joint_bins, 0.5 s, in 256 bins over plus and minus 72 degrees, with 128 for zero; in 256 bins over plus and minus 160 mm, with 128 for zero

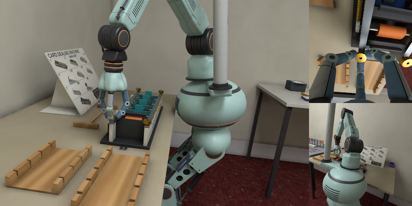R joints -55 37 102 -12 37 -93, 269 419 100, 0 0 -100, -92 38 0, 21, tips 0 -18 146, 17 9 146, -16 9 146. Torso joints 267. Base. Camera 61 1135 368, 9 -96 -28, -99 -12 7

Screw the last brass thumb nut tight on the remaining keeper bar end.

128 128 128 128 128 229 10 128 129 128 127 128 128 129 128 128 128 128 128 128
